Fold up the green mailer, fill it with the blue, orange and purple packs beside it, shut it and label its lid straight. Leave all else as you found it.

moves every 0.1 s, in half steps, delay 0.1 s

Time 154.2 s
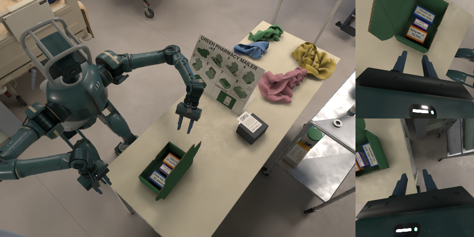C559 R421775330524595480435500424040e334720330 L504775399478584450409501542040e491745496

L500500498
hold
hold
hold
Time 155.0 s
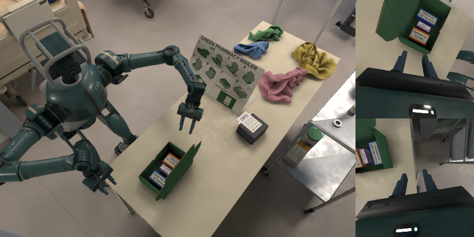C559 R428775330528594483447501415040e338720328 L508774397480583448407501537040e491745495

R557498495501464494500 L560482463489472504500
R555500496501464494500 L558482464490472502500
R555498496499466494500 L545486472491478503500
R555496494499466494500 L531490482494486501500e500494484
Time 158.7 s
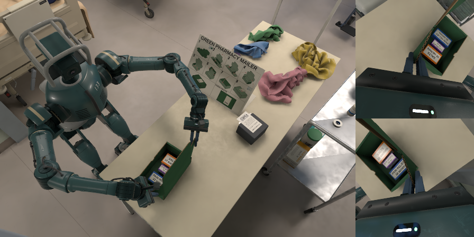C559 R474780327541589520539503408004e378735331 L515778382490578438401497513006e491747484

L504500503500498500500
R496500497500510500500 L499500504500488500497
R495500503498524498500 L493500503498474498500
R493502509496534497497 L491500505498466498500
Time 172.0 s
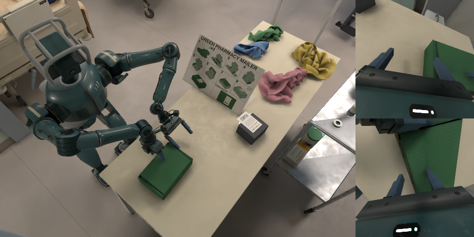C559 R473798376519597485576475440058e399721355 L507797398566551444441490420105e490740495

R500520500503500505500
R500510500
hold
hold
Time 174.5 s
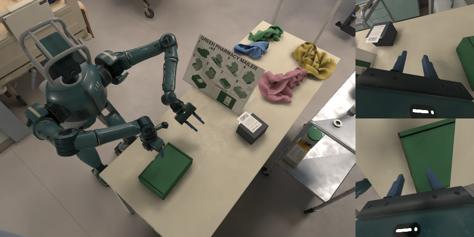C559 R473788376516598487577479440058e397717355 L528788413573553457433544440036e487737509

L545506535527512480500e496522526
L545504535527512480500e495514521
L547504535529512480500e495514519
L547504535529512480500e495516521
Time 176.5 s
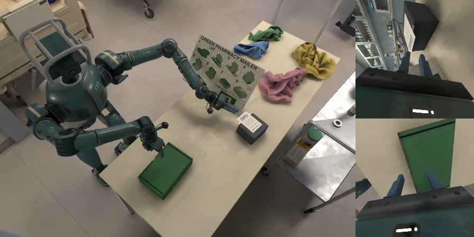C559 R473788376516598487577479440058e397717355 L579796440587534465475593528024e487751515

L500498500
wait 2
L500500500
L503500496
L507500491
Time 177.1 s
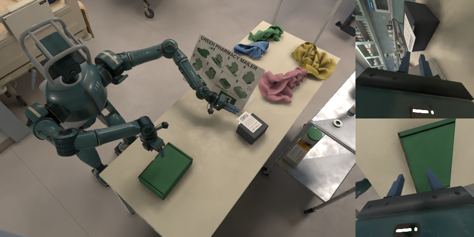C559 R473788376516598487577479440058e397717355 L579796440588534466475593528024e487751514

L515502484
L522502477
L522502475500502500500
L520500477
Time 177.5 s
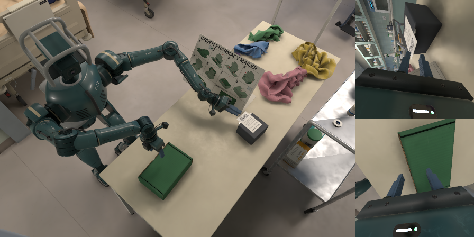C559 R473788376516598487577479440058e397717355 L582796437588534466475593528024e488751510

L512500486
L505498493
hold
hold
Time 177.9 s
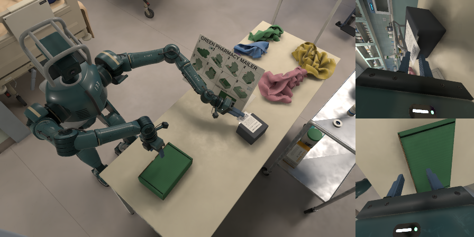C559 R473788376516598487577479440058e397717355 L585796433587534465475593528024e490752505

L502500502500500500476
hold
L500500500
hold
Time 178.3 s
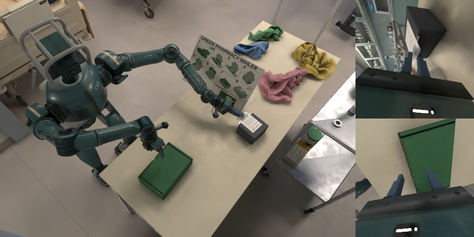C559 R473788376516598487577479440058e397717355 L585796433587534465475593528010e490752505

hold
hold
L500514498504500503500
L505504495
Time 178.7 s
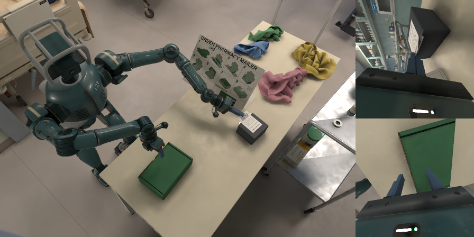C559 R473788376517598487577479440058e397717355 L585793433588532464477594526000e490752506

L510490489
L512478488
L515464484
L510456487
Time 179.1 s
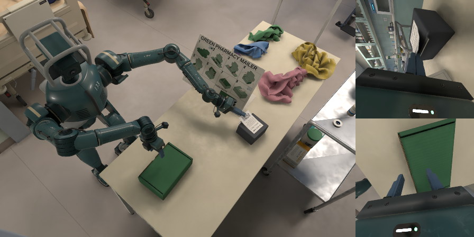C559 R473788376516598487577479440058e397717355 L587790431587534465475593528000e490749504

L510450487
L510446485
L510448487
L507458493
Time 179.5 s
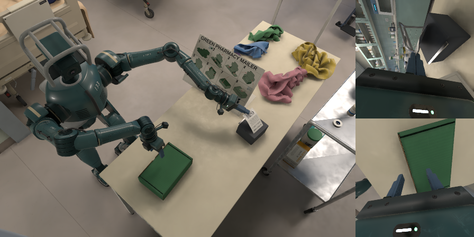C559 R473788376516598487577479440058e397717355 L589779428587534465475593528000e490744500

L505474497
L502490498
hold
hold
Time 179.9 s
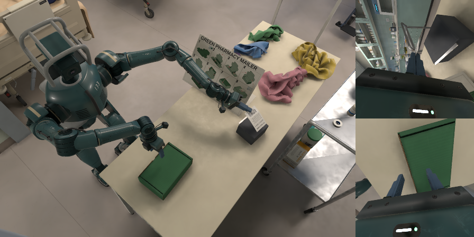C559 R473788376516598487577479440058e397717355 L590774428587534465475593528000e490741499

hold
R500500490505504497486 L485502492
R497500479507510493500 L467502481500498500500
R494500463512518490500 L443502465500496500500
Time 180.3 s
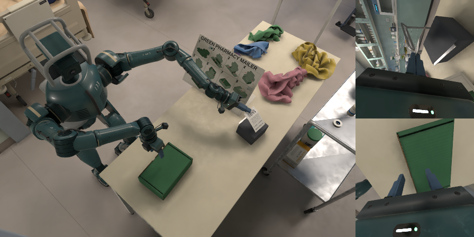C559 R473788375518598488575479438050e396717354 L588775427587534465475593528000e490741499

R493498450516524486500 L424502452500496500500
R492498444521526483500 L413502446500496500500
R493498442521526483500 L411502446500496500500
R493498442519526483500 L411504446500496500500
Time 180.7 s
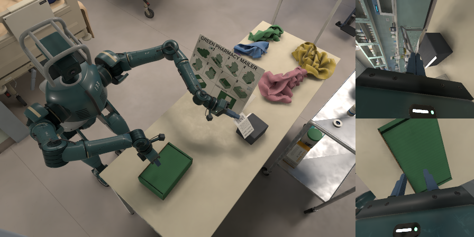C559 R471788364527596497561480423044e388719345 L571775417589534468475593527000e489741500

R495498443519526483500e451508462 L411504444500496500500e503488468
R493498442519526483500 L411504446500496502500e502486460
R493496442519528483500 L409504444500496500500e501486454
R493496440519528483500 L411504446500494500500
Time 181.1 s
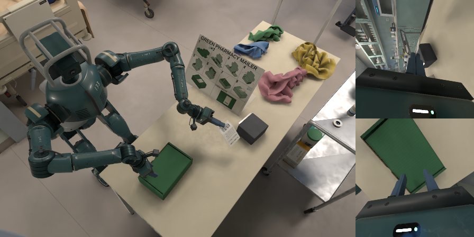C559 R470787352539592504542486410044e378721336 L552776405589534471473593526000e490739495

R495496441519526483500 L413504446
R493496440521526483500 L411504446500496502500
R492498446519526485500 L411504446500496500500e493492428
R494498457514520488500 L409504444500494500500e488488421
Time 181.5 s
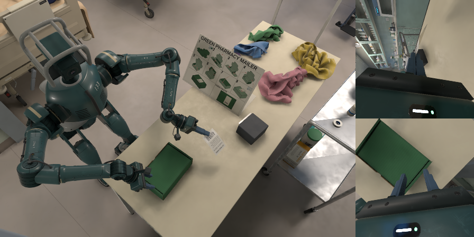C559 R468786339552585508522496402044e368725330 L532776394590534474472593525000e490737483

R496498471509512491500 L411504446
R498498486505506495500 L411504448500496500500
R501500496 L411502448500496500500
L411504446500494502500
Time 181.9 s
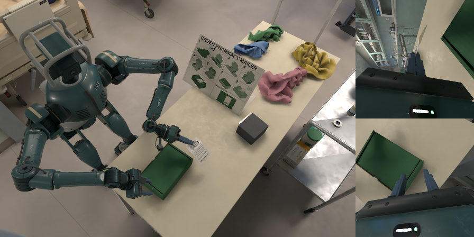C559 R468786334557582508513501401044e362728327 L513777383591533477472593525000e486736466

L413504446e462500415
L411504446500496500500
L411502446500496500500
L411504446500496500500
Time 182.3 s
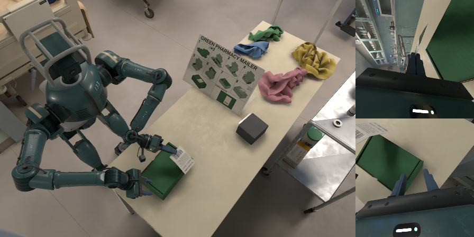C559 R468786334557582508513500401044e363728327 L493778371592534480471593523000e479737448

L416502451500496500500
L433504462
L458502473500498500500
L482500487
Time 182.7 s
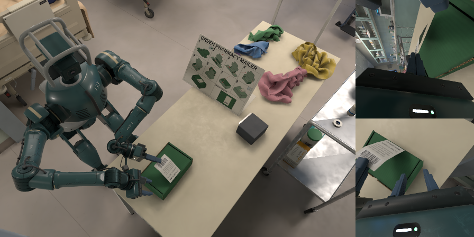C559 R468786334557582508513500401044e363728327 L477779362592534482470593523000e468740433

L493500495
hold
hold
R507502509 L497508504e498494500
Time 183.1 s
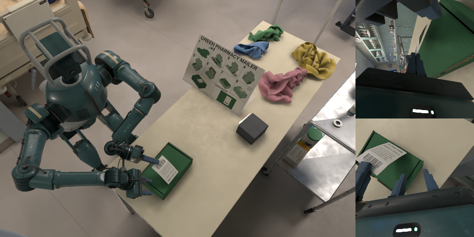C559 R468786334557582508514500401044e363728327 L476779361592534483470593522000e466741431

R515504520 L495520507e494490497
R525508534 L490532511e493494495
R534510546 L488540512e497508495
R541512553 L486544514e497516493
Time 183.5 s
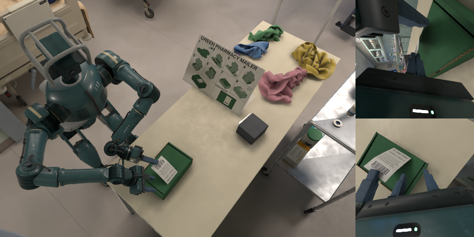C559 R472787340557582508514500401044e366727328 L474784363592534482470593522000e465740430

R541512553 L486540510
R539512552 L489536506
R537510548500502500500 L493532505
R530508539 L497524504
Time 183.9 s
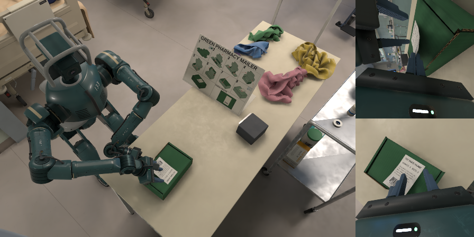C559 R480790351557582508513500401044e376726333 L472792365592534482470593522000e464744429

R518506525 L498516502
R508502511
hold
R500500502
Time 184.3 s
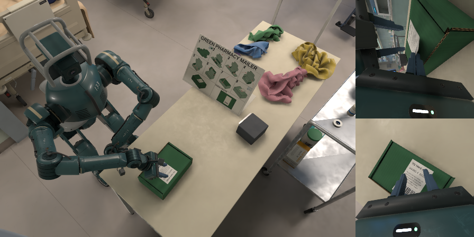C559 R484791356557582507513500401044e382725337 L471795365592534482470593523000e464746428

hold
hold
R500518498
R500536498
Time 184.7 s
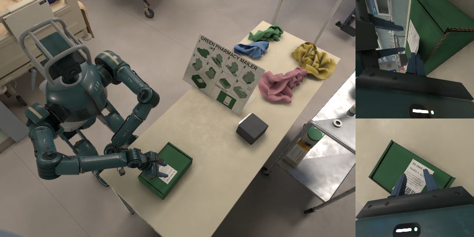C559 R484791356557582508513500401044e382725337 L471795365592534482470593523000e464746428

R500542498
R500530500e508504503
R500516500
R498516500 L500500500500500500514
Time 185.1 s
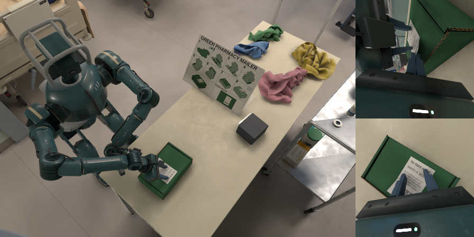C559 R484797356558581507513500401044e383727337 L471795365592534483470593523000e464746428

hold
hold
hold
L495508503
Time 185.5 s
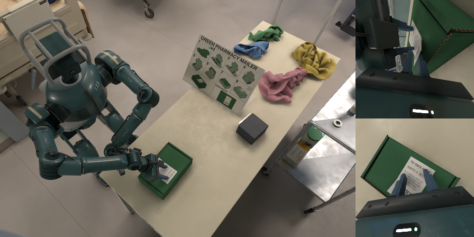C559 R484797356558581507513499401044e383727337 L472794365593533482471593522013e464746428

L483504506
L469498507502502502500
L461490514501508504500e494476499
L467480519502516502500e498450510
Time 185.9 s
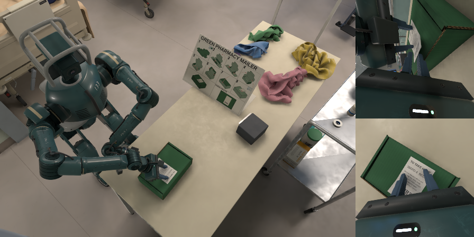C559 R484797356558581507513499401044e383727337 L467793366592533481471593522014e463746428

L474474526502524500500e503432521
L477474531502528500500e511432532
L484478528500524502500e514452530
R498512502 L489486519500516502500
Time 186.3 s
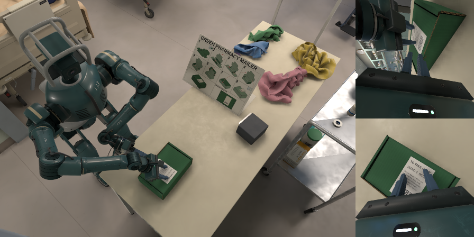C559 R484797356558581507513499401044e383727337 L462788372587533465476593528014e464733432

R491496505 L495492507500508500500
R482480511
R470482524
R461500530
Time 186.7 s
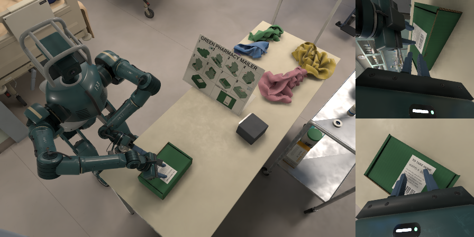C559 R482794357557582507513500401044e382725337 L461786374585534460477593529014e466730435

R470520522
R489526508
R498522502
hold
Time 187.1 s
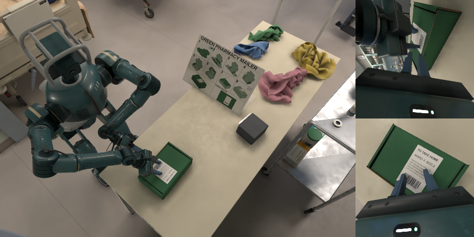C559 R477797361557582508513500401044e380722337 L461787374585534460477593529014e466730435

hold
R498502502 L505492507495498503530e503490509
R498488502 L512484516491494509500e507478519
R496464499 L523474532484488514500e517468537
R485446494496498499516 L534464546479482521500e530468555
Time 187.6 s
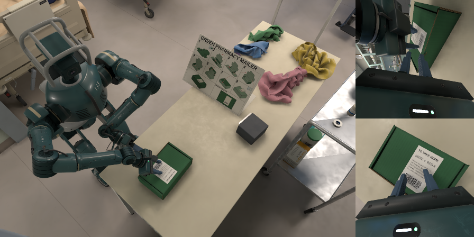C559 R477795362557582508512502401044e379721337 L461786375584536460473593527025e466728436

R469426493 L529466549478482525500e529460563
R449420492 L527466549476482525500e525462564
R428434483500504500500 L525466546476482525500e530476569
R414454477500512500500 L527468547478480525500e535490574
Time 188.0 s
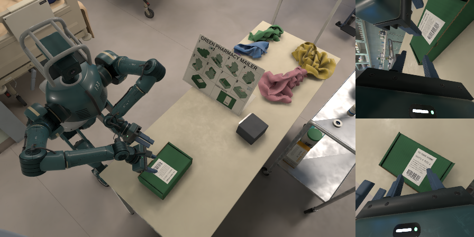C559 R470781360557582507512500401060e370715336 L467778385583544464456589507044e472720449

R404478469500518500500 L529468547478482525500e533496578
R398490464502522502500e396512476 L527466547476482525500
R395496462502522502500e394542466 L525464548476482523500
R395498460500522502500e393550472 L525466546478482523500
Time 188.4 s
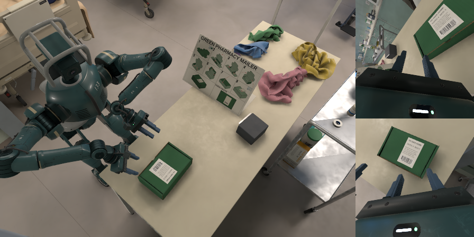C559 R450775354558582500500500400060e348713332 L473771395578553467440579485044e479718466

R395496460500524500500e392558480 L525464546478482525500
R399496462500524502500e396558490 L525462548476482525500
R421498472500518502500 L523462548476482525500
R446500480500512502500 L523464548478482525500
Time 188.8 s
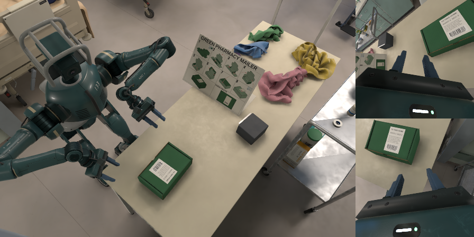C559 R428773346557581491484500401060e325725328 L479763405572561467430562464044e483719484

R473502490 L525464548478482523500
L525462548476482523500
R500500500 L523462550476482525500
L520464552476482525500
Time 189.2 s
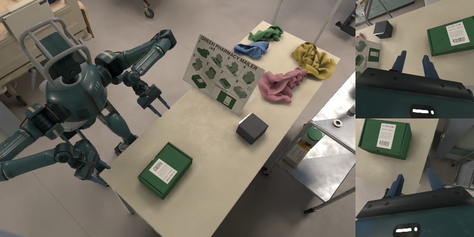C559 R421773344556582488479500402060e318730328 L484755416565568464427541446044e484724502

L514466555478482525500
L507468560478484523500
L500472567476484523500
L493476574476482525500
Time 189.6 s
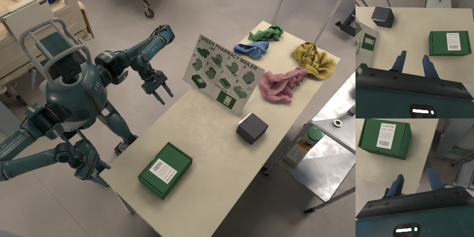C559 R421773344556582487479500402060e318729328 L487747428556572460429517431044e481729517

L484478578478482525500
L477482584478482525500
L475486587478482525500
L470486591478482525500
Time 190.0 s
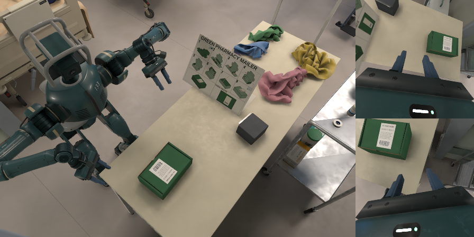C559 R421773344556582488479500402060e318729328 L484743445548574454438491422044e474739534

L470486593478484525500
L470488591478484525500
L470488591478482525500
L471486587480482523500
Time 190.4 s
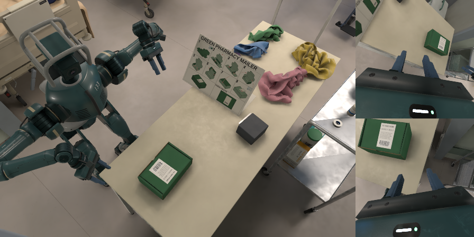C559 R421773344556582488479500402060e318729328 L477740464541574446452467419044e463752547

L478490567485488518500
L485494544490492513500
L493496521495496507500
L499498506
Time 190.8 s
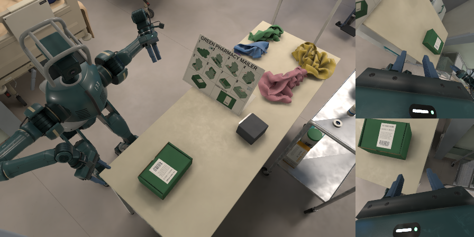C559 R421773344556582487479500402060e318729328 L472737479536572441466451420044e455761553

hold
hold
hold
B500502499
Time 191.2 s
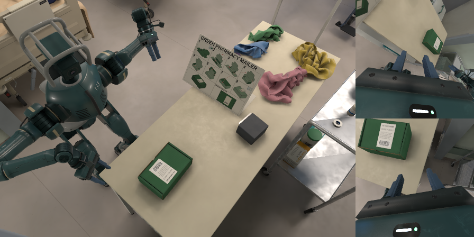C559 R421773344556582487479500402060e318729328 L472737480536572440467450420044e455761553

B500504498
B499507497
B499510496
B498514495
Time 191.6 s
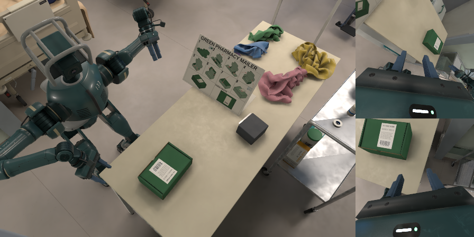C559 R421773345556582487478500402060e319729330 L474737481535572440466450420044e457761554

B498517494
B498519492
B498522491
B498524490
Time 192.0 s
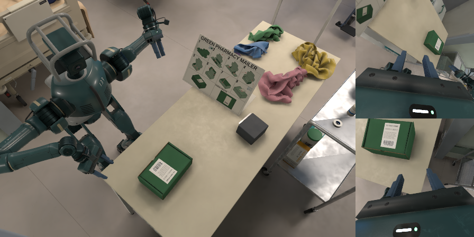C559 R423773350556582486476500403060e320729337 L478737485534572440464450421044e462761558

B498526489
B497529488
B497531488
B497533487
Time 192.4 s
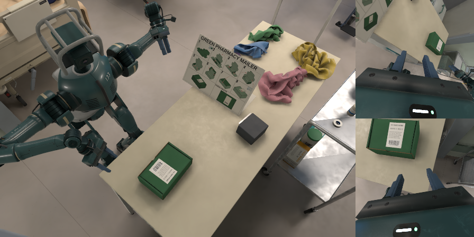C559 R426773358555582484473500404060e323729348 L486737491532572438462450422044e472761564

B497535486
B497536485
B496537485
B496538485
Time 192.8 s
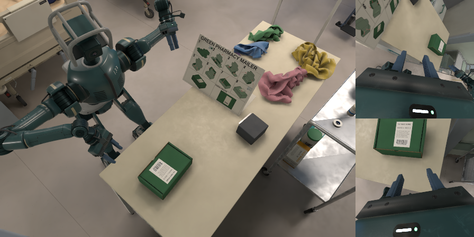C559 R431773369554582482469500405060e327729362 L496737499529572437458450424044e485761572

B496539485
B497539484
B497539484
B497540484
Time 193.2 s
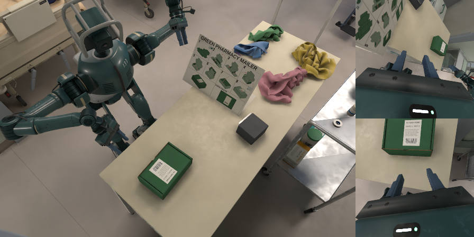C559 R436773380554582479464500407060e332729378 L508737507526572436455450426044e500761581

B496540484
B496539484
B496538484
B497538484
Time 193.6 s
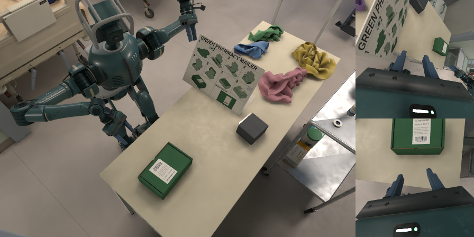C559 R442773391552582477460500408060e338729395 L520737515523572435451450428044e515761589

B497537485
B497535486
B497533487
B497532487
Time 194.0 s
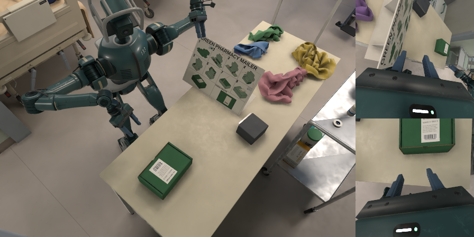C559 R448773401551582474456500410060e344729409 L531737521520572434448450430044e530761595

B497530488
B497528488
B497525490
B498523491
